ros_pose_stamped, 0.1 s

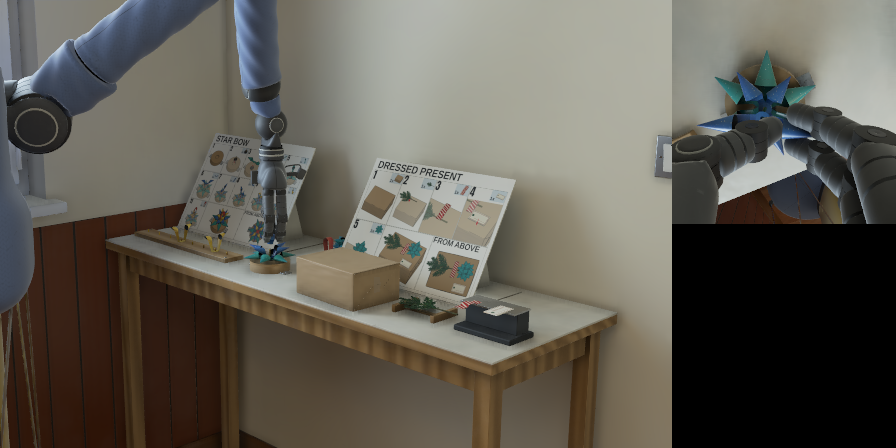R 266 -749 97, -1 0 -100, -100 -6 1, 1, tips 0 -12 177, 15 12 178, -15 11 178. Base. Camera -2056 -442 645, 96 -19 -22, -19 -98 1
pose: {position: {x: 0.2662, y: -0.7486, z: 0.0972}, orientation: {x: 0.729, y: -0.684, z: -0.006, w: 0.003}}
gripper: {position: 0.0009}
thumb: {thumb_x: 0.0000, thumb_y: -0.0120, thumb_z: 0.1767}
index: {index_x: 0.0152, index_y: 0.0116, index_z: 0.1780}
middle: {middle_x: -0.0152, middle_y: 0.0112, middle_z: 0.1780}
base: {forward: 0.0000, left: 0.0000, turn_left: 0.000}

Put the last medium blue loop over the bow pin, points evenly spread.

pose: {position: {x: 0.2666, y: -0.7486, z: 0.0966}, orientation: {x: 0.732, y: -0.681, z: 0.003, w: 0.002}}
gripper: {position: 0.0000}
thumb: {thumb_x: 0.0000, thumb_y: -0.0113, thumb_z: 0.1762}
index: {index_x: 0.0152, index_y: 0.0106, index_z: 0.1775}
middle: {middle_x: -0.0152, middle_y: 0.0104, middle_z: 0.1776}
base: {forward: 0.0000, left: 0.0001, turn_left: 0.000}
